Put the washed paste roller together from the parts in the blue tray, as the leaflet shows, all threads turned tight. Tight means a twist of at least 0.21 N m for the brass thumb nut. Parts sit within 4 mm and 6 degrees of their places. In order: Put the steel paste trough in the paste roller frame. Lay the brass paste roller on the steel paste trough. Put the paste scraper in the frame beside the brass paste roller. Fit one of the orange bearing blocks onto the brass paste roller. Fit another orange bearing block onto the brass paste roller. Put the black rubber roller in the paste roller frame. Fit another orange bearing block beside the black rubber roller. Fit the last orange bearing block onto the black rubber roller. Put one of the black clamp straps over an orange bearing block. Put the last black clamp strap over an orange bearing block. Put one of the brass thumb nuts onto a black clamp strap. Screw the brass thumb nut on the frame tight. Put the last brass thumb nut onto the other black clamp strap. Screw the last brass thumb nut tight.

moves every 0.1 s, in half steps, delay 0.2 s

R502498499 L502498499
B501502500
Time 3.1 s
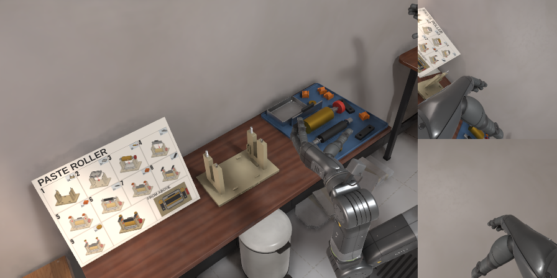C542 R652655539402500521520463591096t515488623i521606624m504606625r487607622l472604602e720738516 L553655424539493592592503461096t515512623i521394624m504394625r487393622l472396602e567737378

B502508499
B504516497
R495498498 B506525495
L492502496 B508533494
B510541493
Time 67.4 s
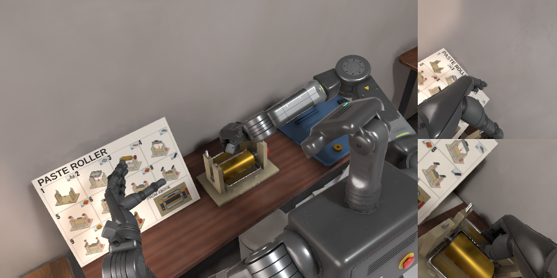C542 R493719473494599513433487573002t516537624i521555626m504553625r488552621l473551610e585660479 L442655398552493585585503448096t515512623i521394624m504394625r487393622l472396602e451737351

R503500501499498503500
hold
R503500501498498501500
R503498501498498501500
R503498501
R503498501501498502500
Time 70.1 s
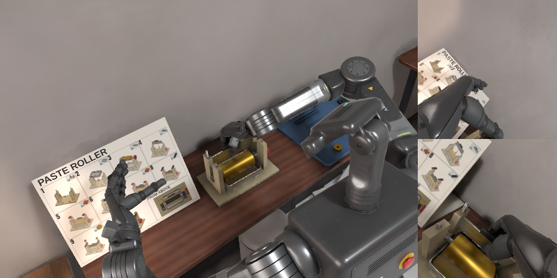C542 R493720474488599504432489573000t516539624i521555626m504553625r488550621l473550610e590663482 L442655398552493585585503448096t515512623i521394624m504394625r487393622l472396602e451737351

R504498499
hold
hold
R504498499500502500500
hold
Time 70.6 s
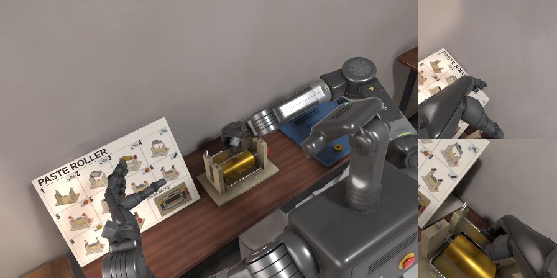C542 R493720474486599503432488573000t516539624i521555626m504552625r488550621l473550610e591664482 L442655398552493585585503448096t515512623i521394624m504394625r487393622l472396602e451737351

hold
R502500499499500503500
R502500499499498503500
R502500499t498513495r500498499
hold
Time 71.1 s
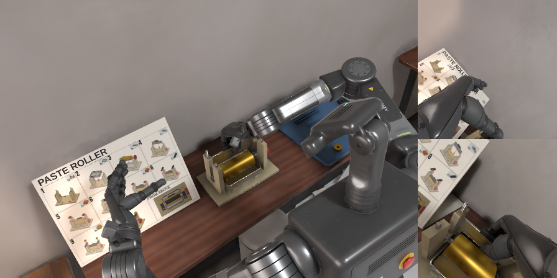C542 R493721474486599503433488573000t516539624i521555626m504552625r488550621l473550610e591664482 L442655398552493585585503448096t515512623i521394624m504394625r487393622l472396602e451737351

R504500499
hold
hold
hold
R502500499
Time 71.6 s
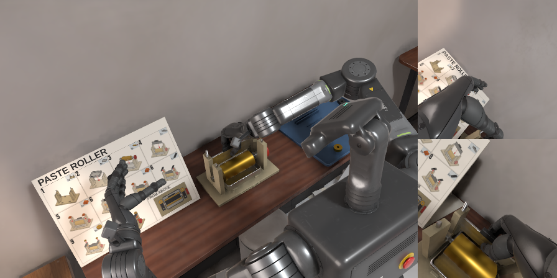C542 R493721474486599503432488573000t515538624i521555626m504552625r488550621l473550610e591665482 L442655398552493585585503448096t515512623i521394624m504394625r487393622l472396602e451737351

R502502499
R502504499
R502504499
hold
hold
hold
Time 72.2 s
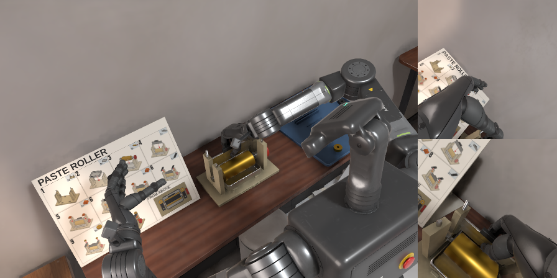C542 R493722474486599503432488573000t515538624i521555626m504552625r488550621l473550610e591666482 L442655398552493585585503448096t515512623i521394624m504394625r487393622l472396602e451737351

R504498499t498511496i499492497
Rt497508497i499494498r500499500
Rt497506498i500495498m501499499r501500500
Rt498504499i500496499
Rt499504499m500499500r500499500
R503498501t499503499i500497499m500499500r499500500
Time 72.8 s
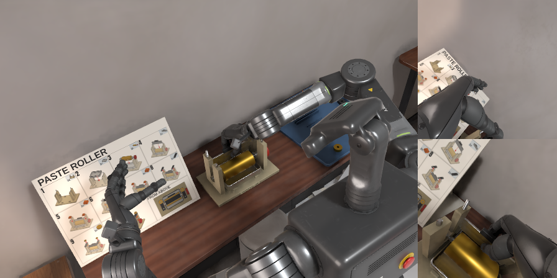C542 R493722474486599503432488573001t515537624i521555626m504553624r488550621l473550610e591666483 L442655398552493585585503448096t515512623i521394624m504394625r487393622l472396602e451737351

Rt500501500i500499500m500499500
Rt500500499i500501500m500501500r500501500l500501500
Rt500499500i500501500m500502500r501502500l500502500
Rt500499500i500502500m500503500r501503500l500503500
Rt500498500i500502500m500503500r500503500l500503500
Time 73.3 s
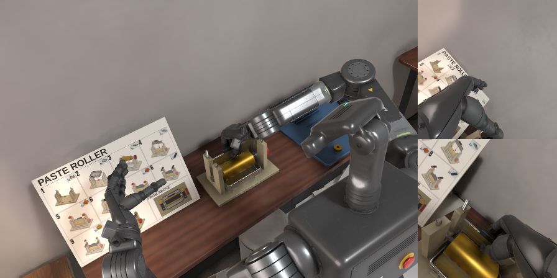C542 R493723474486599503432488573004t515536624i521556626m504554625r488551621l473551610e591666483 L442655398552493585585503448096t515512623i521394624m504394625r487393622l472396602e451737351

Rt500495500i500505499m500505500r500506500l500505500
Rt500495500m500505500r500508500l500508500
Rt500495500r500507500l500506500
Rt499495500i500501500l500506500
Rm500501500l500504500
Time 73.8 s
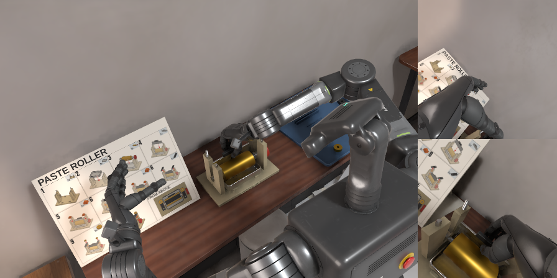C542 R493722474486599503432488573012t515533624i521561625m504560625r488559621l473559609e591666483 L442655398552493585585503448096t515512623i521394624m504394625r487393622l472396602e451737351

R502498499
R502496499t499493501i500502500m500503500r500503500l500504500
R502494499t499493501
R502492499t499493501
R504490499e501486497
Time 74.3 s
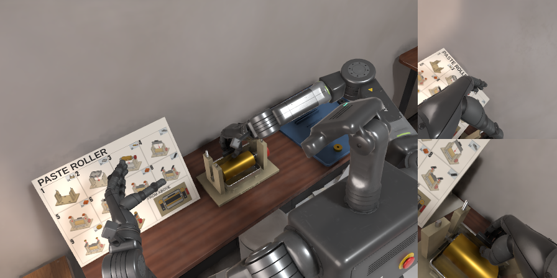C542 R493722474486599503432488573019t515529624i521563625m504563625r488563621l473566610e591666483 L442655398552493585585503448096t515512623i521394624m504394625r487393622l472396602e451737351

R504490499t500496501e504488499
R504492499t500498501
Rt500499501
Rt500504500
Rt501505499
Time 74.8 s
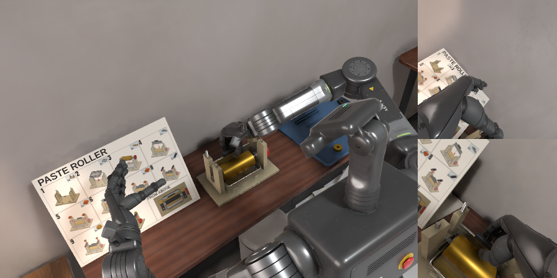C542 R493720474486599503432488573025t514524625i521564625m504563625r488564621l473566610e591664482 L442655398552493585585503448096t515512623i521394624m504394625r487393622l472396602e450737351

hold
hold
Rt500501500
R502490499
R502478499
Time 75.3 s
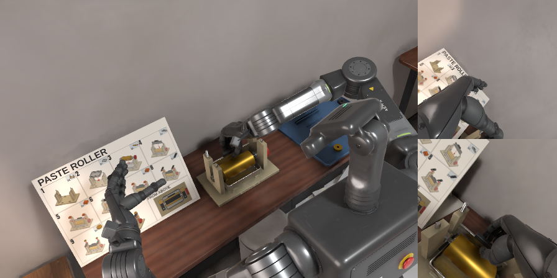C542 R493721474486599503432488573020t515529624i521564625m504563625r488564621l473566610e591664482 L442655398552493585585503448096t515512623i521394624m504394625r487393622l472396602e450737351

R502458499
R503434501
R512416504502498499500t500494500i500506500m500507500r500507500l499506500
R529410509504494499500t500493500i500507500m500508500r500508500l499508500e538458493
R555426519506488498500e567464497
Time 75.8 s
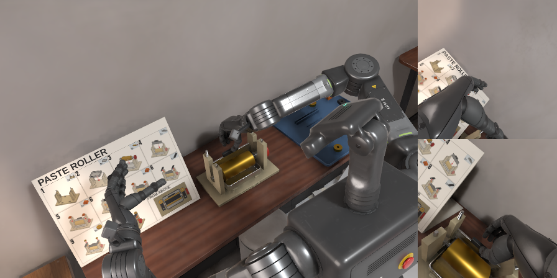C542 R493709474486599503432488572022t515528624i521565625m504565625r488566621l473568610e593659481 L442655398552493585585503448096t515512623i521394624m504394625r487393622l472396602e450737351

R585448529507480495500t500497500
R604468537511476494500
R612482541511474494500
R614488540511474494500e623520493
R614496540510474492500e622524484
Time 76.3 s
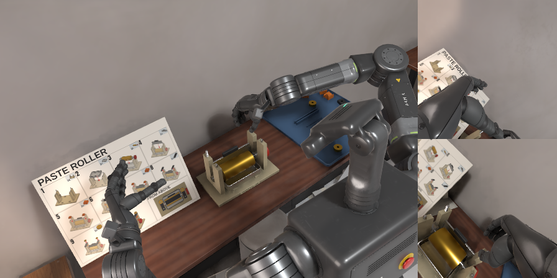C542 R512698482488599508421486560034t515523624i521571625m504571625r488572621l472574610e615656482 L442655398552493585585503448096t515512623i521394624m504394625r487393622l472396602e450737351

R613502538512474492500e619528477
R611510539513474493500
R611516539513474493500
R611526539510476492500
R611530539510476492500
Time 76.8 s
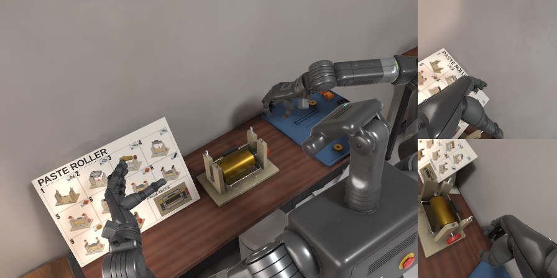C542 R539699492491598516410485540034t515522624i521571625m504571625r488572621l472574610e644665476 L442655398552493585585503448096t515512623i521394624m504394625r487393622l472396602e450737351

R610534540511476494500
R607538538513474493500
R607538538513474493500
R605538539512476492500
R608538540510476492500
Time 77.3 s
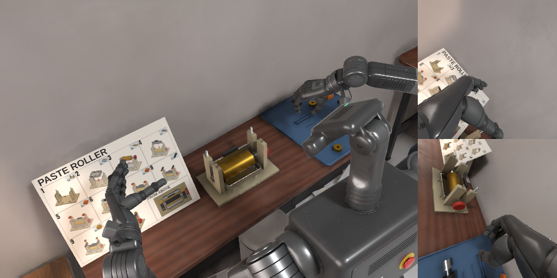C542 R563707501492597522403487522034t515522624i521571625m504571625r488572621l472574610e662675467 L442655398552493585585503448096t515512623i521394624m504394625r487393622l472396602e450737351

R607538538510476492500
R607538538511474494500
R605538539513474493500
R605538539512476492500
R605538539512476492500
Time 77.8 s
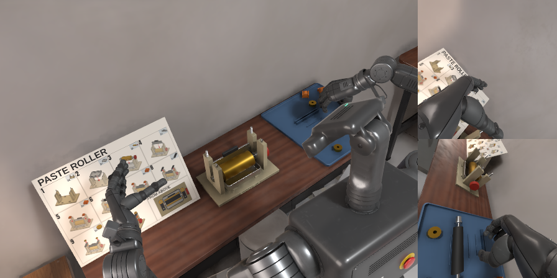C542 R591717511491595530400491499034t515522624i521571625m504571625r488572621l472574610e677683451 L443655398552493585585503448096t515512623i521394624m504394625r487393622l472396602e450737351

R607540538512476492500
R602536536511476494500
R595534534511478494500e505508490
R576526528509482495500e501508497
R552520520507488495500
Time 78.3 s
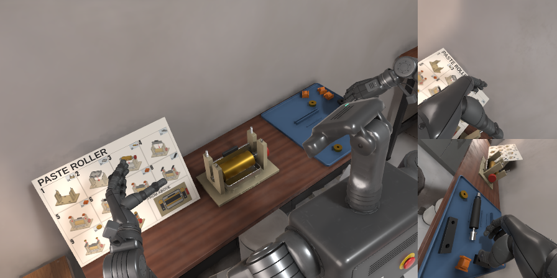C542 R616726521489592537402497479034t515522624i521571625m504571625r488572621l472574610e681685445 L443655398552494585585503448096t515512623i521394624m504394625r487393622l472396602e450737351

R527508512503492497500
hold
hold
hold
hold
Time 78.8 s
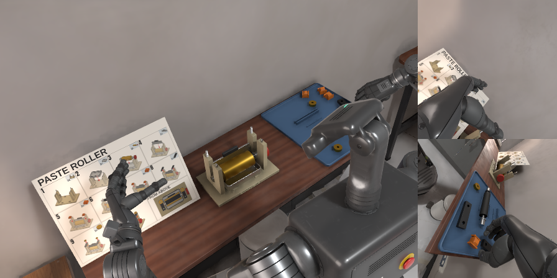C542 R623729524489592539404500473034t515522624i521571625m504571625r488572621l472574610e680686445 L443655398552493585585503448096t515512623i521394624m504394625r487393622l472396602e449737351

hold
R496498499
R494500500
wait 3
R498508501
R496520499
